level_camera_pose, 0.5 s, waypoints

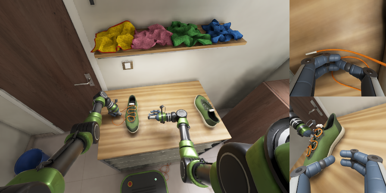R 39 823 448, -72 50 49, 69 41 59, 10, tips 0 -14 130, 12 13 131, -12 13 131. L -242 907 479, -1 100 0, 96 1 -29, 0, tips 0 3 129, 12 -2 131, -12 -2 129. Base. Camera 1787, 0 80 60, 100 0 0
R510706362428550549569541559010t500500500i500500500m500500500 L439727370499600500596501471000t500500500i500500500m500500500 B500500500

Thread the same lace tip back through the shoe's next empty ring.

L433725365499600500596501471000t500488491i500511493m500508496
